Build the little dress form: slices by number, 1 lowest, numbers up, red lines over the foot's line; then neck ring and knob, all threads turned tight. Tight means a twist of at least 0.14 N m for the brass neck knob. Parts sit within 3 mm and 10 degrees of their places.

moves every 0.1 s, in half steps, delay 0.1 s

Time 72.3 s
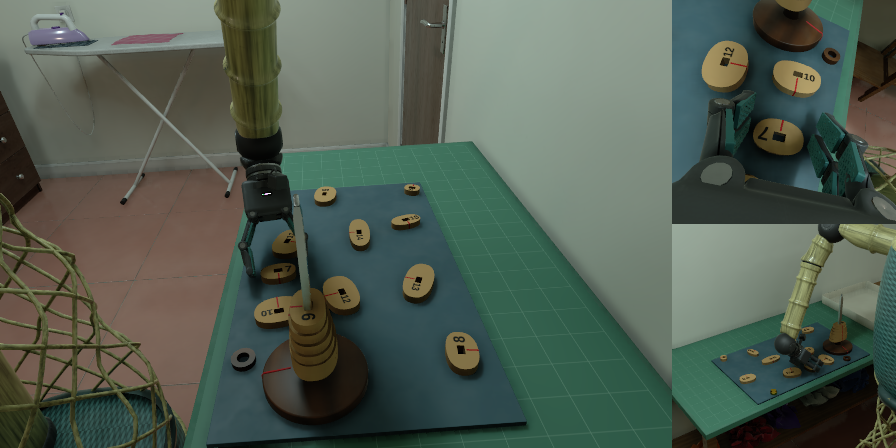C533 R472615402514571431402500480075e471470384

hold
hold
hold
R500488500
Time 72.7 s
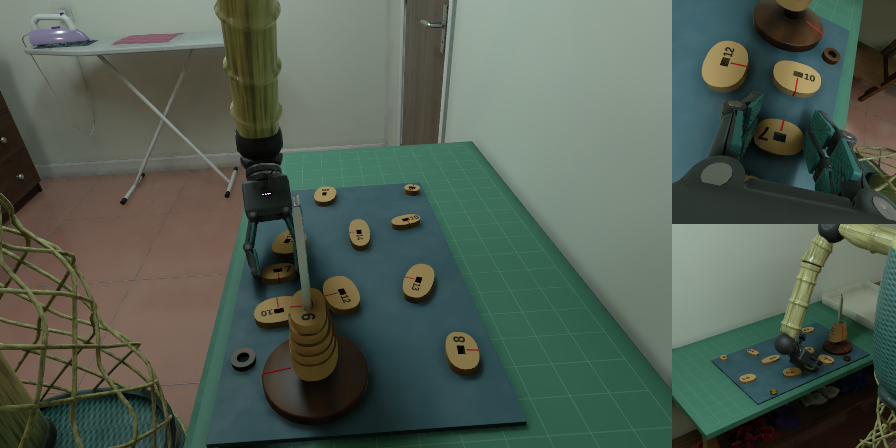C533 R472615402514571431402500480060e471470384

R500468500500502500494
R502438493500512500500
R503408482500530500500
R507392471498544501500
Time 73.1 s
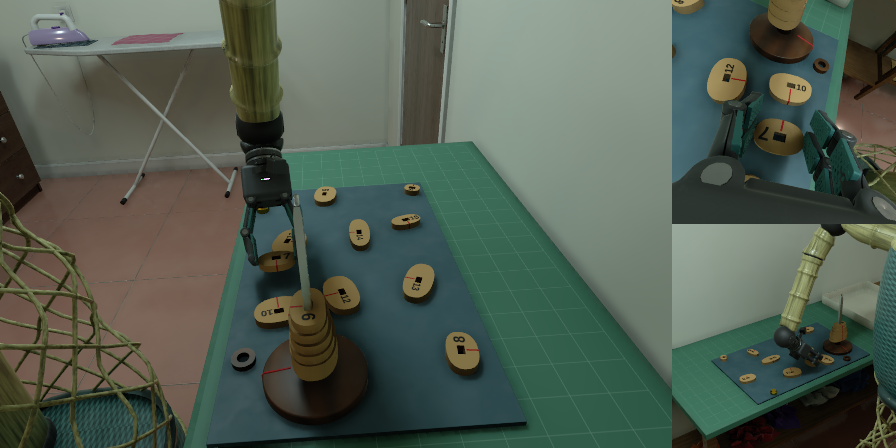C533 R472605401510571430401500487060e471463381

R509390467498552501500
R510392466498556501500
R510396466498558501500
R509400464498560501500
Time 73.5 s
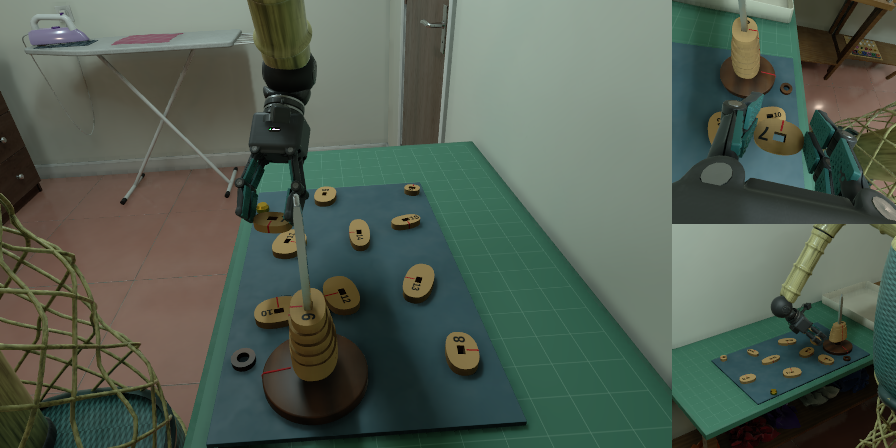C533 R474581394482571432403500525060e472447363

R509402461498560501500e489442408
R513406456498560501500
R513408453498560501500
R516414448500560503500
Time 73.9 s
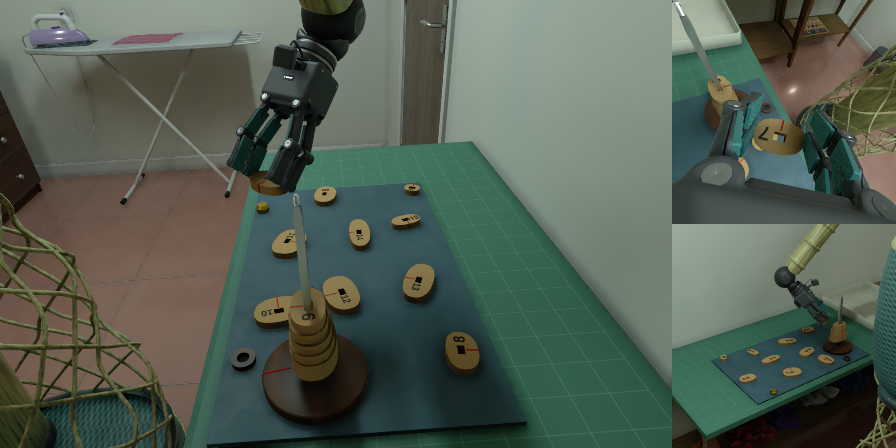C533 R476560385455571446424500565060e470434342

R519418441500558503500
R521428434498556501500
R524438428498554501500
R528454420498550501500
